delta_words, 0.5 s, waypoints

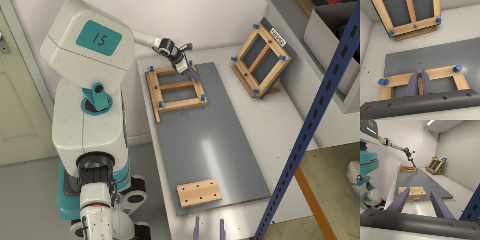R 101 1102 473, 9 21 97, 100 0 -10, 70. L 86 1165 1253, 57 82 10, 18 0 -98, 13. Base. Camera 1230, 0 77 64, 100 0 0

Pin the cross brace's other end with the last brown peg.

R away 1 L left 1 down 9 tipaway 0 close 13 B500500500
